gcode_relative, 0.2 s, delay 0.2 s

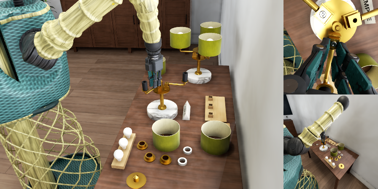R 582 -280 222, 0 0 -100, 24 -97 0, 15. Base. Camera 0 -1370 937, 35 77 -53, 89 -46 -7

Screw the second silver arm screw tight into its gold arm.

G91 G1 X4.8 Y-3.9 Z-0.1 A-0.3 B0.0 C21.2 S15.4
